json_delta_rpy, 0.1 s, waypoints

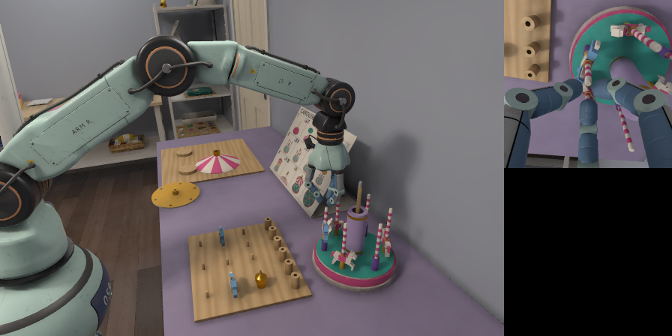R 641 -26 200, 0 0 -100, 92 -40 0, 12, tips 0 -15 147, 12 7 147, -12 7 147. Base. Camera 289 -650 616, 23 88 -42, 96 -28 -5

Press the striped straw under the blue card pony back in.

{"arm": {"position": {"x": 1.0, "y": -0.3, "z": -0.2}, "grip": 0.00, "thumb": {"thumb_x": 0.0, "thumb_y": 8.1, "thumb_z": 0.0}, "index": {"index_x": -6.9, "index_y": -3.5, "index_z": -0.4}, "middle": {"middle_x": 6.7, "middle_y": -4.6, "middle_z": 0.0}}, "base": {"forward": -0.3, "left": 0.2, "turn_left": 0.0}}
